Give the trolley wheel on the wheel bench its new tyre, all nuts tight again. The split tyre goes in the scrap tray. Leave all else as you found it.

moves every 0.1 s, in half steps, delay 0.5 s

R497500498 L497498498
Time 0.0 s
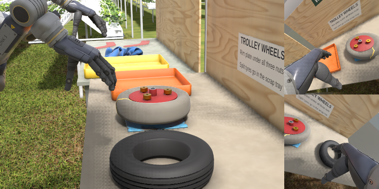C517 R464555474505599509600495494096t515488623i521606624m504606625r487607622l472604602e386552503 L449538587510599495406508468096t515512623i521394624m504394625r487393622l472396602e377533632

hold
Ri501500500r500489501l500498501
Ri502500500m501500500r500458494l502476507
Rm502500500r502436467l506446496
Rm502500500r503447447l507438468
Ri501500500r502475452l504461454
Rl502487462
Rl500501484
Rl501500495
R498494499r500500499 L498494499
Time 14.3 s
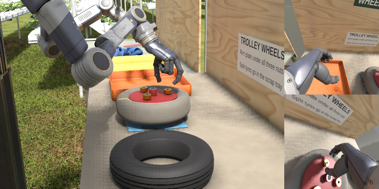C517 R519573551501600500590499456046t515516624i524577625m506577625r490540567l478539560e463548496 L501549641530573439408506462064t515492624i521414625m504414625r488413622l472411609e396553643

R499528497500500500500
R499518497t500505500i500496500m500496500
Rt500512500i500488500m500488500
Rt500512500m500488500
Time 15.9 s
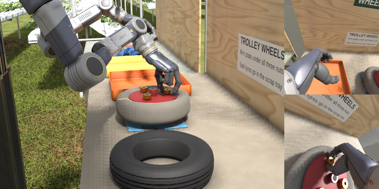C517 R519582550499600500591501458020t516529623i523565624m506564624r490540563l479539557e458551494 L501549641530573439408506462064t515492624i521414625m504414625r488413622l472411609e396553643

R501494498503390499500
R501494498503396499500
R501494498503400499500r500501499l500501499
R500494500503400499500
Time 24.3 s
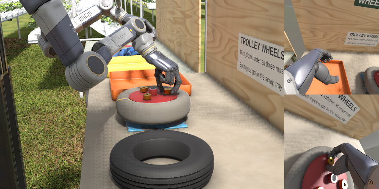C517 R519582551500600501593500463023t515528624i524565626m506567626r490540566l478539559e459550492 L501549641530573439408506462064t515492624i521414625m504414625r488413622l472411609e396553643

R502496497500398500500l500500498
R501496498502402501500i498487496r500500497l500500498
R503496499503404499500r500501497l500501498
R502494501503404499500
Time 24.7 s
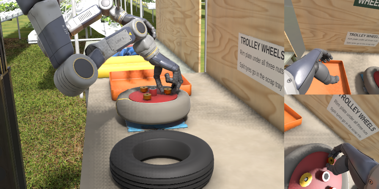C517 R519582550499600500599501516019t518531624i524565625m506565625r491540563l479540557e454549477 L501549641530573439408506462064t515492624i521414625m504414625r488413622l472411609e396553643

R502496501503400499500t499529489i498488496l500501498
R502496501502392501500
R502496501502386501500t498528489r500501499
R502496501503382499500
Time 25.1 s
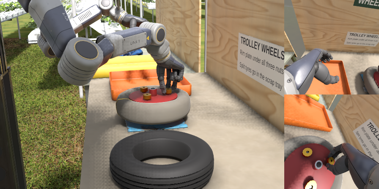C517 R519582550499600499549501587018t517531624i524563625m505565625r490540559l479540554e462536465 L501549641530573439408506462064t515492624i521414625m504414625r488413622l472411609e396553643

R501498503503380499500e570442614
R501498503500378500500r499501499
R499498502500392500500t499515495i499494498m500492497r500501500
R498498503500420500500t501500500i500500501m500499500r500499500
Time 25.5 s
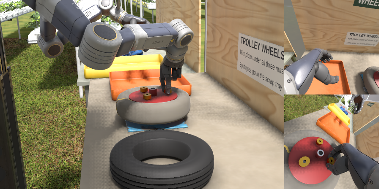C517 R519582550500600499476500597018t517531624i524564625m505565625r490541557l478541552e474528472 L501548640530573439408506462064t515492624i521414625m504414625r488413622l472411609e396553643

Rt500498500i500502500m500501500r500499500
R497498501500512500500t500498500i500503500m500503500
R496498500500558500500t499497500i500503500m500504500e492514447
R497498498500594500500t499493500i500507500m500507500r500500502l500499501
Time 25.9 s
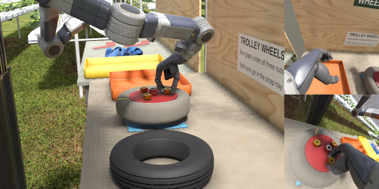C517 R519582549500600500410500543018t516531624i524564625m505565625r490542556l478541551e488517494 L501549640530573439408506462064t515492624i521414625m504414625r488413622l472411609e396553643

R497496498500612500500t498492500m500504500r500499504l500499504
R497496498502618501500t498495500i499503500m501502500l500499503e444548387
R496496500502618501500r500499506l501499506
R496496500500616500500l501499504
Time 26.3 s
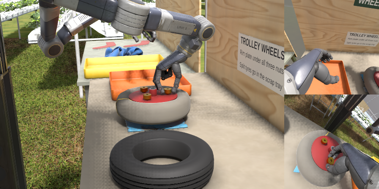C517 R520582550500600500401500515023t517528624i524566625m505567626r490541556l478541551e490515503 L501549641530573439408506462064t515492624i521414625m504414625r488413622l472411609e396553643

R497496501500610500500r500500504l501499504e432536434
R499498502502600501500r500500502
R499498502502594501500r500500502
R498500499500592500500
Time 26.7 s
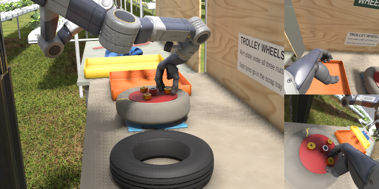C517 R519581550500600500441500580037t516521624i524573625m506572626r490541560l478540554e482523480 L501549641530573439408506462064t515492624i521414625m504414625r488413622l472411609e396553643

R497500498500592500500
R497500498500594500500
R497500498500600500500
R498500499497608501500t500504500i500496500m500495500
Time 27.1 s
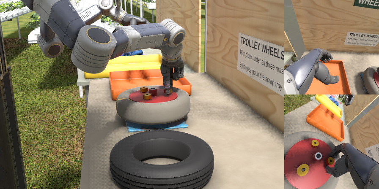C517 R519581550500600500519501598036t515521624i523572625m506572626r490540565l479539559e467531466 L501548641530573439408506462064t515492624i521414625m504414625r488413622l472411609e396553643

R498502499497614501500t500511500i500495500m500494500e511536588
R498504499497614501500i500495500m500494500
R498504499497594501500t500504500i500495500m500494500
R496502500497562501500t500499500i500495500
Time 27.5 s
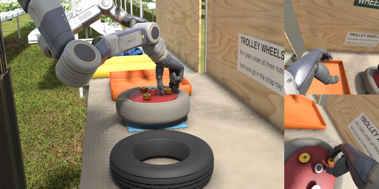C517 R519581550499600501571500570036t515521624i523572625m506572626r490540566l479539559e458541467 L501549641530573439408506462064t515492624i521414625m504414625r488413622l472411609e396553643

R497500498497512501500t501506498i500497499m500496498e513494510
R496500495497464501500t502518495i499493498m499491496r500501498l500501498
R496500495500422500500t503529489i498488495m499486493r500500497l501500497e472498434
R496498495500394500500t502530488i498486495m499485493
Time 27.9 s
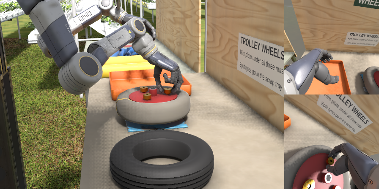C517 R519581550500600501599501487024t515528624i523567625m506567626r490540566l479539559e458549485 L501549641530573439408506462064t515492624i521414625m504414625r488413622l472411609e397553643

R499496495500384500500i498485495m500484493r500500497l501500498e486470410
R502496497500384500500t501528489r500500497l500500498
R502496497503394499500l500500498
R502496497503402499500i498486495r500500497l500500498
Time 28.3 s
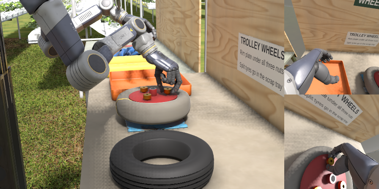C517 R519581550500600500596500473021t516529624i524565625m506565626r490540565l479539559e459549488 L501549641530573439408506462064t515492624i521414625m504414625r488413622l472411609e396553643

R501496498500406500500
R501496498500408500500t500529488r500501497l500501498
R500496500503408499500
R500496500503402499500
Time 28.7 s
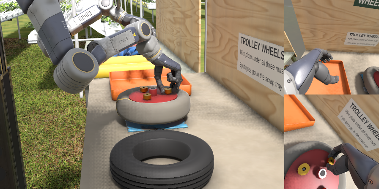C517 R519582550499600499585501552019t516530624i524564625m507565625r490540562l479539556e457543470 L501549641530573439408506462064t515492624i521414625m504414625r488413622l472411609e396553643

R500496500503392499500r499501499l500501499
R502496501502384501500
R502496501502380501500e576446603
R500498500502380501500r500501499l500501499
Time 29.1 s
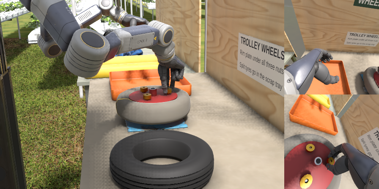C517 R519581550499600499538501592019t516530624i524564625m507565625r490540559l479539554e466531464 L501549641530573439408506462064t515492624i521414625m504414625r488413622l472411609e396553643

R499498502500380500500t500527489i498487496m499485494
R499498502500396500500t500513496i499494498m499493497
R499498502502422501500t500499500i500501500m500500501r500499501l500499501
R497500501502452501500t500498500i500502500m500501500e508480553
